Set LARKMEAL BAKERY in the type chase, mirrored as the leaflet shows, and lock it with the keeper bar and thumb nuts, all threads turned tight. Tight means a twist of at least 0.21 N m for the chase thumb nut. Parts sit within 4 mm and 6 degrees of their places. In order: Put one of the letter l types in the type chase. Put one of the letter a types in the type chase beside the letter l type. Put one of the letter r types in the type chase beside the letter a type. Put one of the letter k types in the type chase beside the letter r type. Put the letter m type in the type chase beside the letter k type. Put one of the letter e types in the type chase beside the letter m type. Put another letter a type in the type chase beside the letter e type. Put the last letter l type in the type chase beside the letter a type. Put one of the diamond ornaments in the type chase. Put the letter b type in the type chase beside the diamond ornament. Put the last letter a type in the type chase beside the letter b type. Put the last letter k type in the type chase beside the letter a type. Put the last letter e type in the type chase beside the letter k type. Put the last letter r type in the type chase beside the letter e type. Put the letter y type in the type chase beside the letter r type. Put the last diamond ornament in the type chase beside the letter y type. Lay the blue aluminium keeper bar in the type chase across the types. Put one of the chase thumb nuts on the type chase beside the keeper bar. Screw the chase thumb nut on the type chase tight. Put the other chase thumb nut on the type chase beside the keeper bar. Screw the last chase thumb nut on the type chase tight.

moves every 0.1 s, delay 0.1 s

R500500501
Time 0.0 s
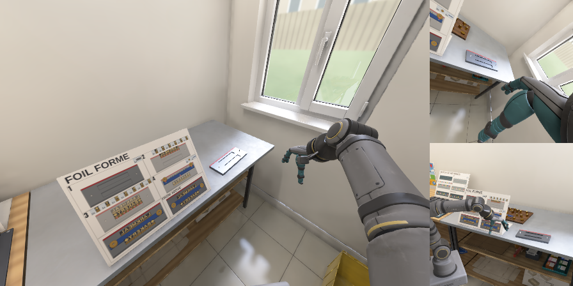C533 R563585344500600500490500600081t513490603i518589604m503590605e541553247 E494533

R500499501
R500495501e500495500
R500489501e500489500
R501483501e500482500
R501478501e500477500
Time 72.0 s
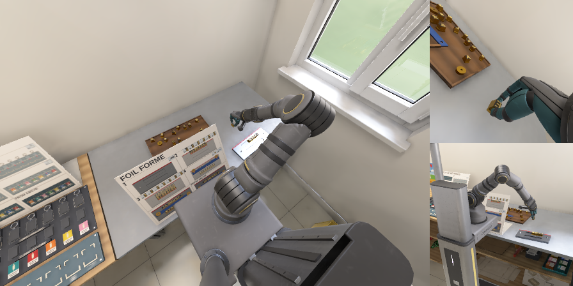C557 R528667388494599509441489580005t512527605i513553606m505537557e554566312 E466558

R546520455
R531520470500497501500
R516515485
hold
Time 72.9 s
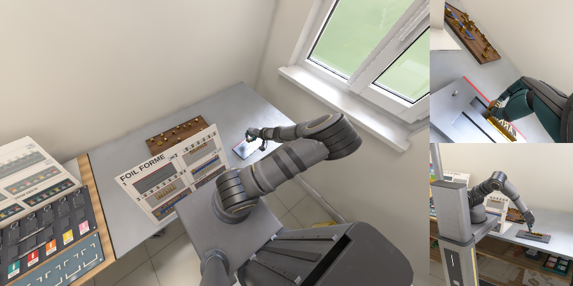C557 R546676371491599511436486576005t512527605i513553606m505537557e564570301 E466558

R499500501
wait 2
R499506502500501501500
R499511502499501502500
R500515503
R501513502500501501500
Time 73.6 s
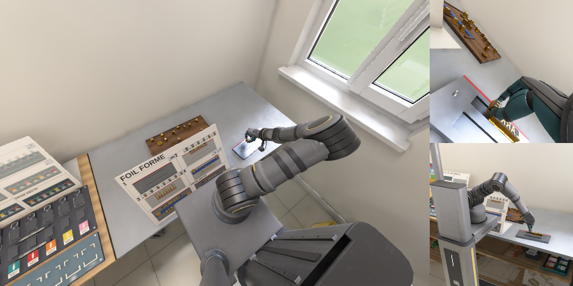C557 R546678371490599510437485576005t512527605i513553606m505537557e565572302 E466558

R501509501t502506498m500500499
R501505500
R501502500
R501501499499500499500
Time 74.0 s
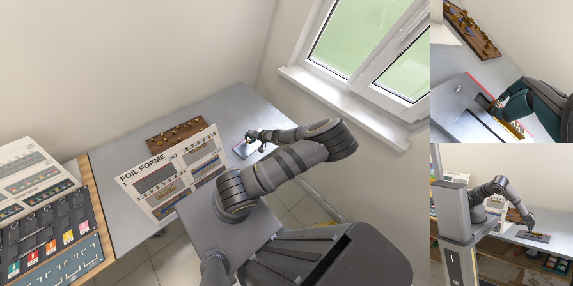C557 R546681371489599511438485577005t513527605i513553606m505537557e567575302 E466558

R500501500496500497500
R498502502492500494500
R498503504491500493500
R499503505492500493500
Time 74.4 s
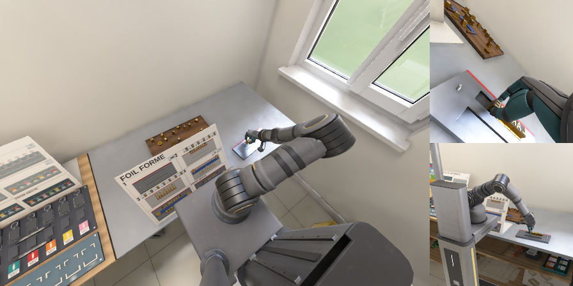C557 R546682371493600506437491577005t513527605i513553606m505537556e565574304 E466558

R499503504495500495500
hold
hold
hold
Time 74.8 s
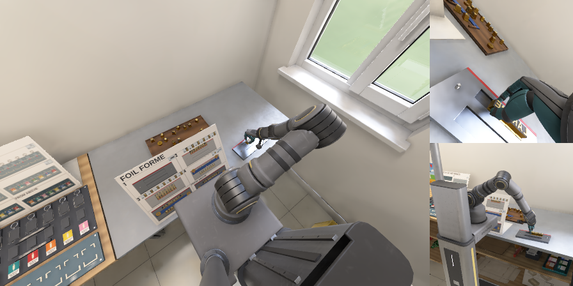C557 R546683372498600500437499578005t513527605i513552606m505537556e561572310 E466558

Rt500505499i501495499
Rt500502500i500498500
R500499501t500499500i500501500
R500497501t500499500
R500489500t500498500i500502500
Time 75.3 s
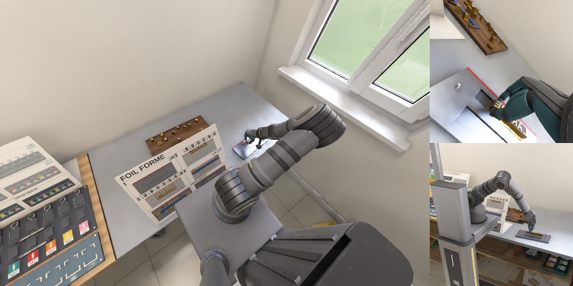C557 R546683372499600500437499578007t513526605i513553606m505537556e561572310 E466558

R496480501500499500500t500498500i499503500
R477473507500496500500t500496500i499505500m500500501
R455472514500491500500t500497499i500504499m500499503
R435477521500485500500i500502499
